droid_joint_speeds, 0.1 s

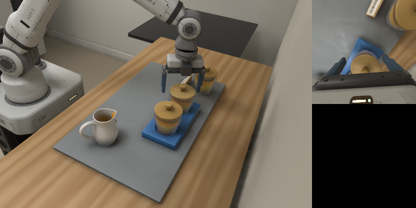R joints -22 31 88 0 61 77, 601 217 904, 0 0 -100, 82 58 0, 110. Torso joints 379. Camera 856 -452 1394, -36 69 -62, 86 50 6

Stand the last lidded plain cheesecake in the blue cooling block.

[-0.32, -0.32, 0.06, 0.00, 0.26, 0.32, 0.00, 0.000]
